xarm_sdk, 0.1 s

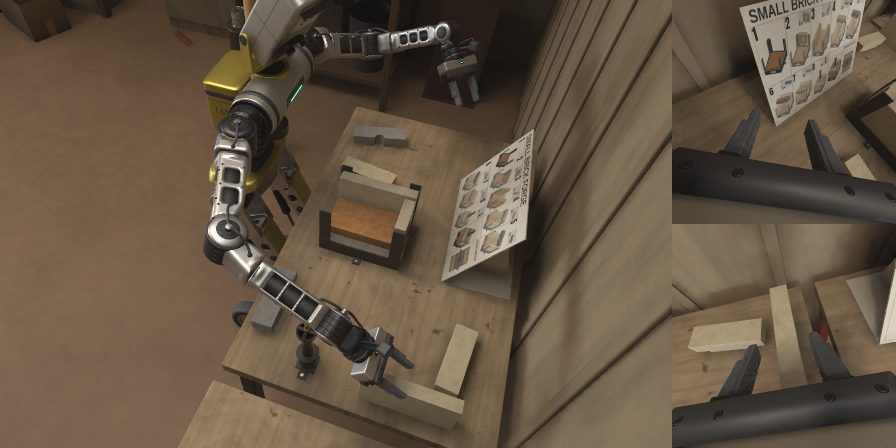R 591 -572 151, 78 1 -62, 1 -100 0, 59. L 549 290 269, 54 -54 -65, -71 -70 0, 52. Base. Camera 560 -1025 1193, -19 60 -78, 94 33 3
right.set_servo_cartesian([590.7, -572.3, 151.2, -179.6, -51.7, 0.0])
right.set_gripper_position(454)
left.set_servo_cartesian([548.5, 289.5, 268.7, -179.8, -49.7, -45.4])
left.set_gripper_position(401)
base.move(0.0, 0.0, 0.0)

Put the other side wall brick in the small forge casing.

right.set_servo_cartesian([609.7, -572.1, 124.1, -179.7, -52.2, -0.4])
right.set_gripper_position(392)
left.set_servo_cartesian([548.5, 289.6, 268.7, -179.8, -49.7, -45.4])
base.move(-0.1, 0.0, 0.0)
